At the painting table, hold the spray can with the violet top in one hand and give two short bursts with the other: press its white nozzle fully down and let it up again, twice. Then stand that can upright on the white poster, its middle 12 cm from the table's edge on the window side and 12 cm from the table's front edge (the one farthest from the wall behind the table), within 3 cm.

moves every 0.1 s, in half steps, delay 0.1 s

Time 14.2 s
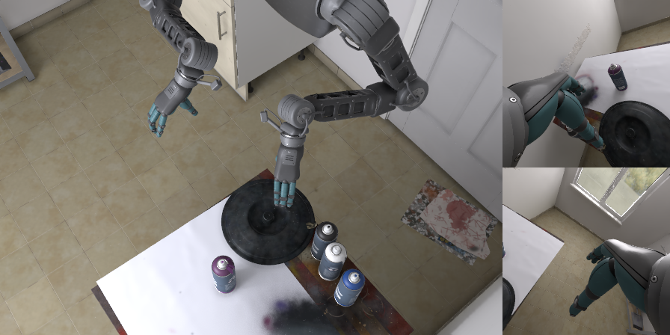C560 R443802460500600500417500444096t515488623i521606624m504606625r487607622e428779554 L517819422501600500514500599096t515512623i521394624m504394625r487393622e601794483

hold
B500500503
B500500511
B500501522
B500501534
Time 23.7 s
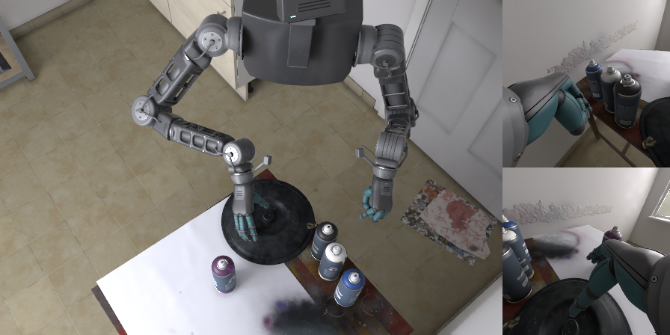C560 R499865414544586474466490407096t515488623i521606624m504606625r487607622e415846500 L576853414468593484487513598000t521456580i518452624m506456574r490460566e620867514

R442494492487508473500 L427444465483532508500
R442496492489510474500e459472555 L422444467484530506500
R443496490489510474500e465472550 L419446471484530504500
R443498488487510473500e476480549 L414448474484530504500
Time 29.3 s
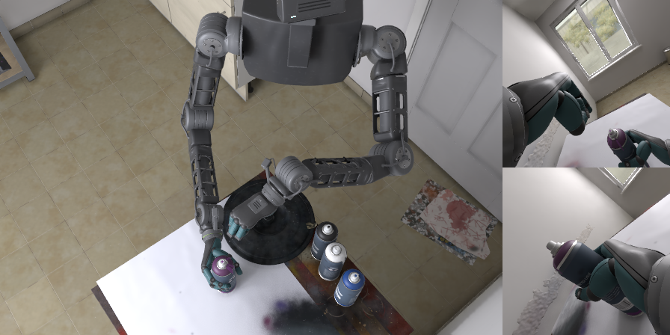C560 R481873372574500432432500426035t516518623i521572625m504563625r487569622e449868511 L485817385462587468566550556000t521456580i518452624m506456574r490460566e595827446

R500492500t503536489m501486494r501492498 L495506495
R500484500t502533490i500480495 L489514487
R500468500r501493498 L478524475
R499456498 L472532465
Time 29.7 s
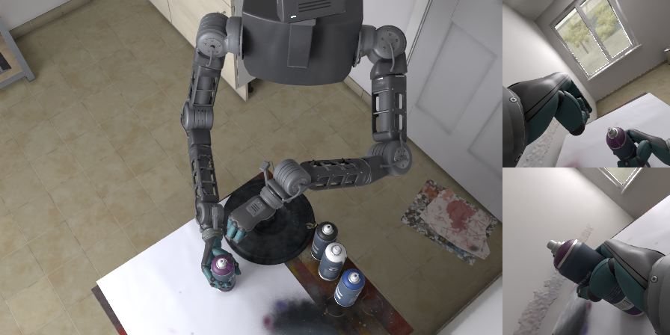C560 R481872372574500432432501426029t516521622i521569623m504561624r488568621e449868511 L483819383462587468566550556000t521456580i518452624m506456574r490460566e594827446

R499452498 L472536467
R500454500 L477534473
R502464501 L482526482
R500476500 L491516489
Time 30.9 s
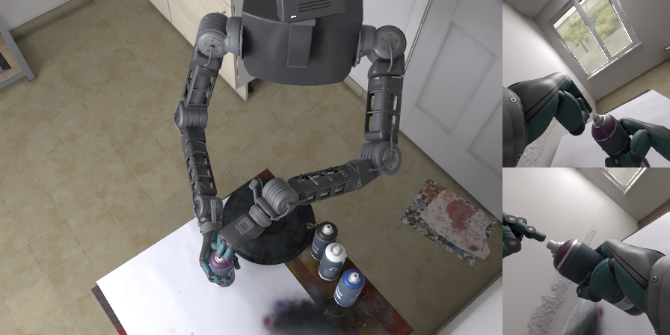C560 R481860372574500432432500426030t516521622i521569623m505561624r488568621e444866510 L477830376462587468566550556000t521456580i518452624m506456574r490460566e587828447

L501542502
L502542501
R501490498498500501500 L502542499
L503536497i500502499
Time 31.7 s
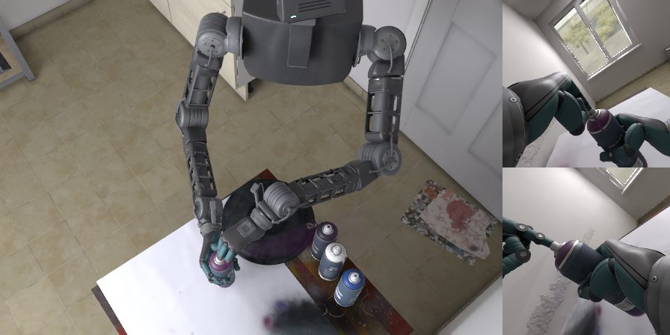C560 R480862372574499432432502426029t514521622i520570623m504561624r487568621e444866510 L477836377460586467565552555000t521456580i517448626m506456574r490460566e588832449

Li501508497
L501524496i500506498
L501506496
L499486496i500504499
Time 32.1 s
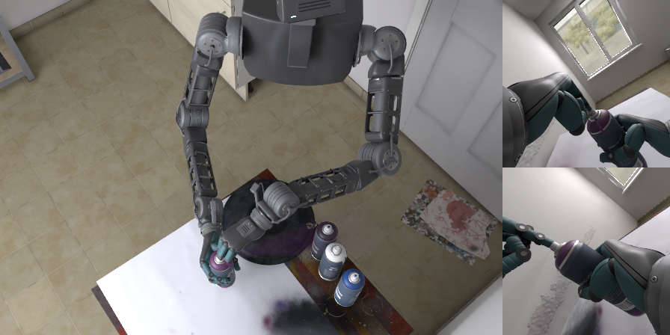C560 R481862372574499432432502426029t513521622i520570623m504561624r487568621e445867510 L477836377460586467565552555000t521456580i517449625m506456574r490460566e588832449

L499470496i501507498
L499466498
L498472499
L498480499i500499500
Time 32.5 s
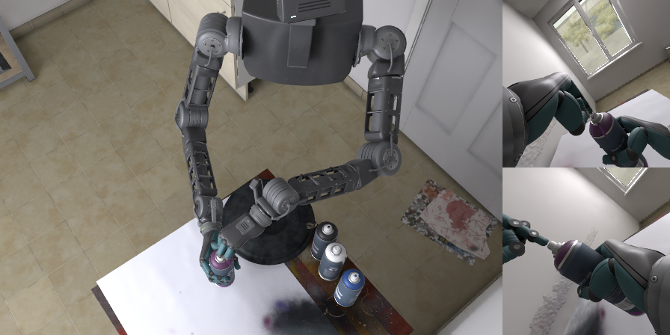C560 R481859372574499432432500426029t514521622i521570623m504561624r487567621e444866510 L477829376462587468566550556000t521456580i518456623m506456574r490460566e587829447

Li499497501
L501496498i499496501
Li500498501
hold
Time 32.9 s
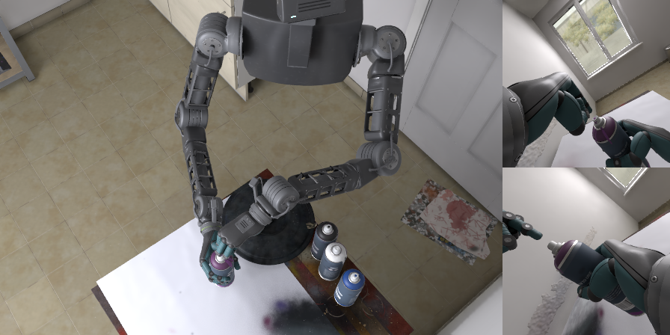C560 R481859372574500432432500426029t514521622i521570623m504561624r487567621e444866510 L477827376462587468566550556000t521456580i517453624m506456574r490460566e586828447

L500502500
L501512498
L501522498
L501536498i500499500
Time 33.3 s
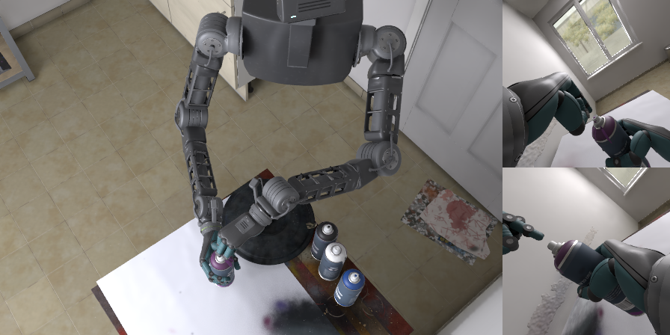C560 R481860372574500432432500426029t514521622i521570623m504561624r487567621e444866510 L477829376462587468566550556000t521456580i518453624m506456574r490460566e586828447

Rt503536488 L502542501
L502540501e509514507
L502538501i499498501e507510506
L502532499
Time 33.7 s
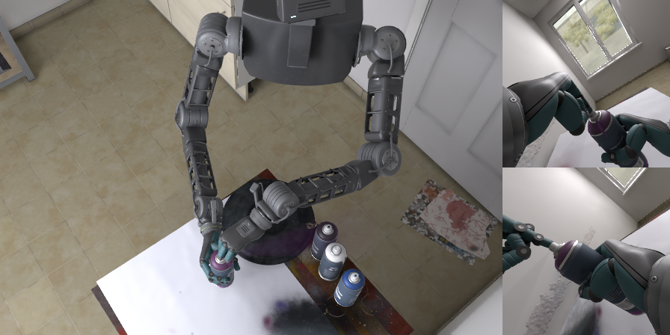C560 R480861372574500432432501426029t512522622i520570623m504562624r487568621e444866510 L477835376461586467566551556000t521456580i518453624m506456574r490460566e587831448

L502530499i499498501
hold
Li500502499
Li500503499
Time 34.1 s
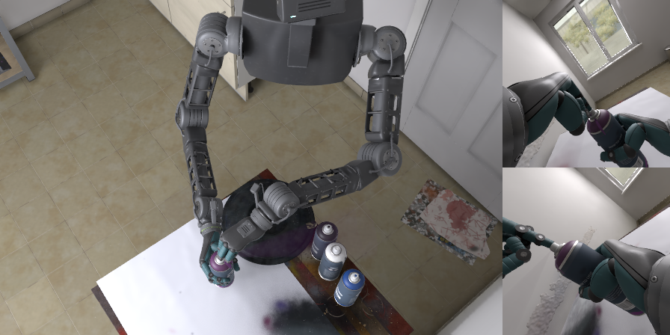C560 R480862372574499432432502426029t512522622i520570623m504561624r487568621e444866510 L477836376460586467565551556000t521456580i517448626m506456574r490460566e588832449

Li500502499
L501522496i501507498
L499504496
L499484496i501508498
L499466496i501504499
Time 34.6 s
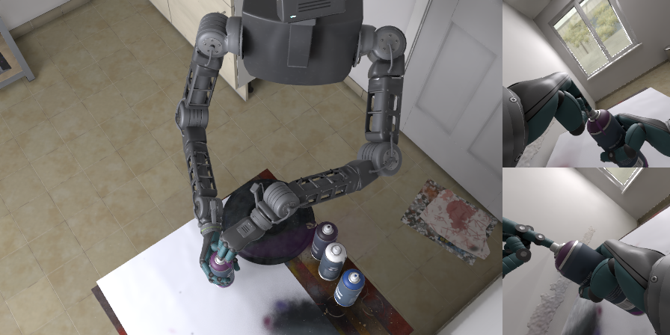C560 R481861372574499432432502426029t512522622i520570623m504561624r487568621e444866510 L477835376461586467565551556000t521456580i517450625m506456574r490460566e588831449

R496494499 L499456498
R486504498503502503500 L503452503i500501499
R474508497501506502500 L511454512i499499500
R453510491500510500500 L525458522i499498501
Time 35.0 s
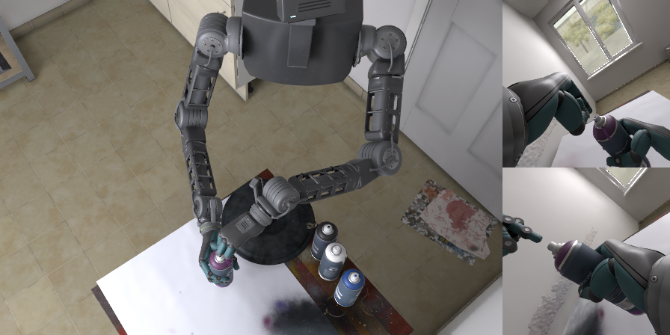C560 R480859372573500432432500427029t513522622i521570623m504561624r487568621e443866510 L477826376462587468566550556000t521456580i518455624m506456574r490460566e587827446

R433512487500512500500 L537458531i500500501
R417510485500514500500 L546464536i500500501
R407508482500516500500 L549470541i500499500
R407510482501518498500 L550474543
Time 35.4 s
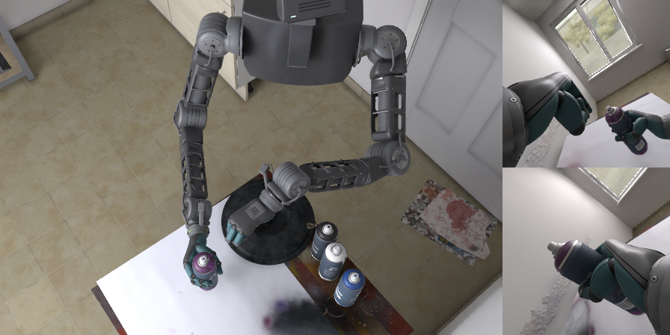C560 R466861369567499426426500433029t513522622i521570623m504561624r487568621e443866510 L485818383462587468566550556000t521456580i518454624m506456574r490460566e594827446

R409510483499518498500 L548478543i500499500e550502506
R409510483498518499500 L540480534
R407510482500518500500 L529484523
R407508482500516500500 L513492512i500500501
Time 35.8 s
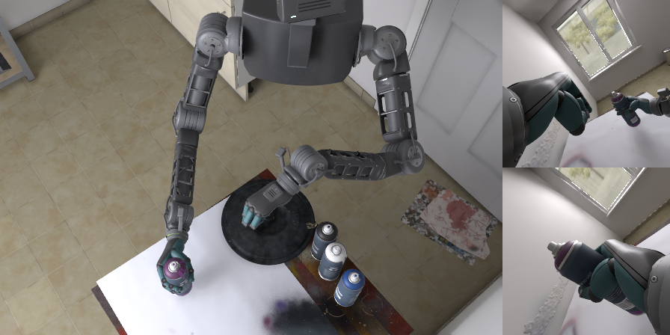C560 R445864365557498418418500443029t513522622i521570623m504561624r487568621e443865507 L495813391462587467566550556000t521456580i518453624m506456574r490460566e604828448

R409510483498516499500 L503498503
R421514484498514499500
R437522486501510498500
R455526491501506498500
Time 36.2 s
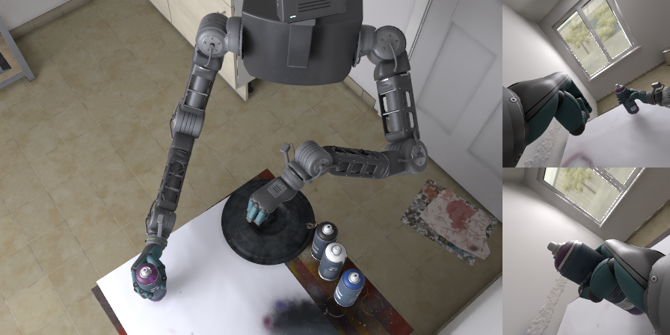C560 R426866361548496412412500452029t513522622i521570623m504561624r487568621e443863502 L497812393462587468566550556000t521456580i518452624m506456574r490460566e606828448

R470528496500504500500e509496482
R484526498
R495520496
R497510497
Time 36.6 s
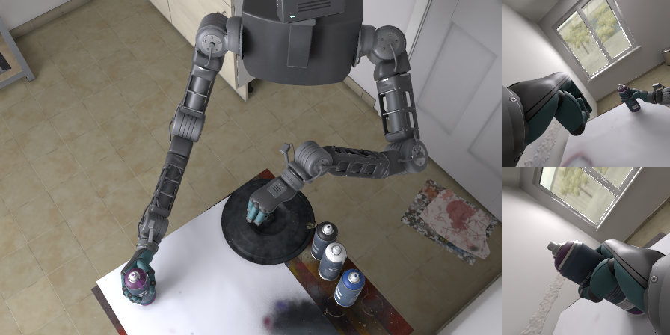C560 R419872360545496411411500455029t513522622i521570623m504561624r487568621e443862498 L497812393462587468566550556000t521456580i518452624m506456574r490460566e606828448

R498508499
hold
R501508502
hold
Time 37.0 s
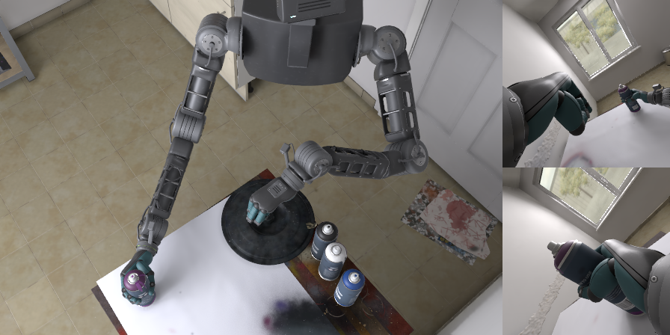C560 R418873359545496411411500455029t514522622i521570623m504561624r487567621e444862497 L497812393462587468566550556000t521456580i518452624m506456574r490460566e606828448

hold
Rt501518496i500490498m500495498r500498500
Rt499500500i500499500m500499500r500499500
Rt500498500i500502500m500502500r500502500
Rt500498500i500504500m500504500r500504500
R501508502t500492501i500511501m500513500r500512500
Rt500477502i500526502m500530501r500522501
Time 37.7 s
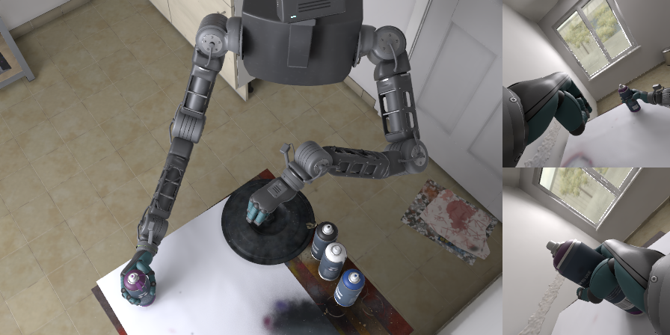C560 R418873359545496411411500455037t514517622i521574623m504565624r487570621e444862497 L497812393462587468566550556000t521456580i518452624m506456574r490460566e606828448

Rt501474501i500526501m500531501r500521502
Rt501486501i500514500m500521500r500517500
Rt501498500i500501500r500509499
hold
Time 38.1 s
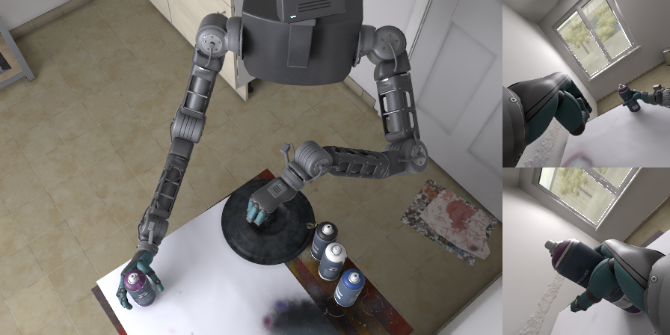C560 R418874360545496411411500455089t515494624i521600625m504596625r487595622e444862497 L497812393462587468566550556000t521456580i518452624m506456574r490460566e606828448

R498500506t500493499i500507499m500510500r500509500
R494498513
R487498525m500507500r500507500
R478498540r500503500
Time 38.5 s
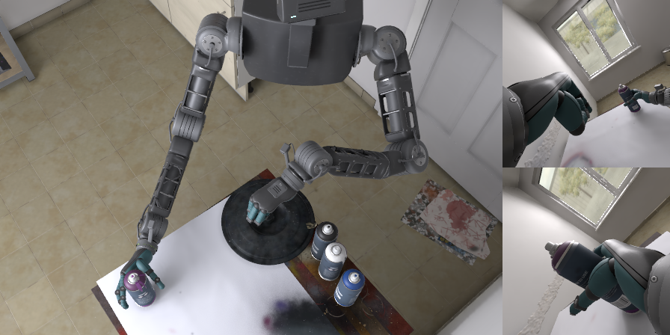C560 R417874361545496411411500455096t515488623i521606624m504606625r487604622e443862499 L497812393462587468566550556000t521456580i518452624m506456574r490460566e606828448

R473494553
R468486562502500501500
R467476565506500502500
R467464565509500505500
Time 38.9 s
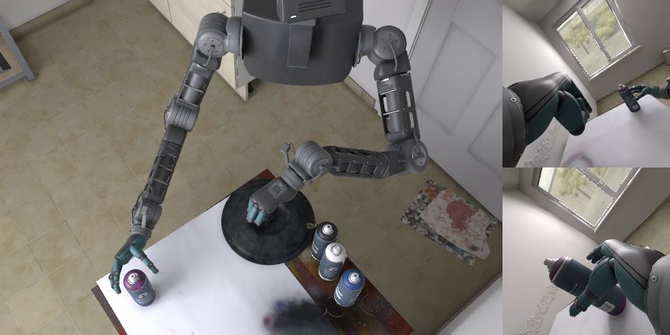C560 R411872373545497411411501455096t515488623i521606624m504606625r487607622e437864510 L497812393462587468566550556000t521456580i518452624m506456574r490460566e606828448

R468456562511500505500
R471454558513500506500
R478462548511498505500
R485474531507498504500
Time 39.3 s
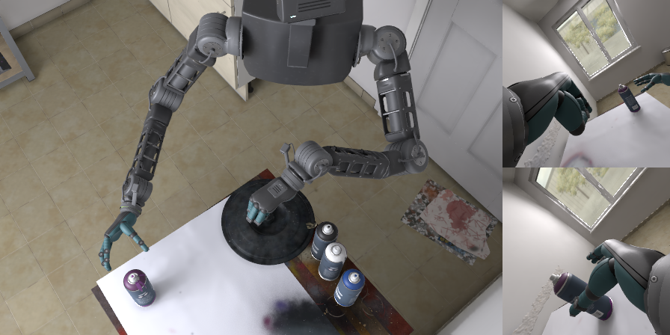C560 R404863387544507411410501456096t515488623i521606624m504606625r487607622e423859527 L497812393462587468566550556000t521456580i518452624m506456574r490460566e606828448

R491484516
hold
hold
hold
